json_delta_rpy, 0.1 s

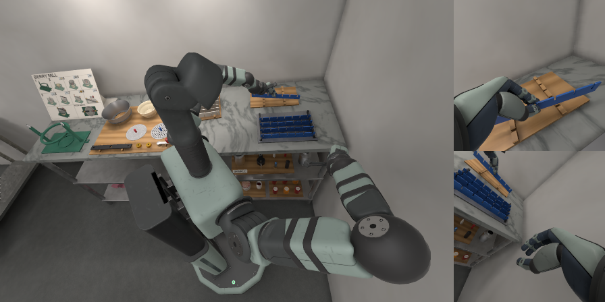R 483 -133 184, 14 9 -99, 85 49 17, 14, tips 13 26 105, 20 53 106, 5 52 106, -9 34 55. L 650 385 75, 47 -33 -82, -57 -82 0, 0, tips 12 -30 104, 19 -41 105, 5 -44 105, -8 -35 52. Base. Camera 20 -328 862, 21 55 -81, 85 -51 -13

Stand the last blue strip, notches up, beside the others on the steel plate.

{"right": {"position": {"x": -0.2, "y": 0.3, "z": 0.1}}, "left": {"position": {"x": -1.7, "y": -6.8, "z": 3.1}, "rotation": {"roll": -0.3, "pitch": 0.4, "yaw": 0.5}, "ring": {"ring_x": 0.0, "ring_y": 1.0, "ring_z": 1.1}}}
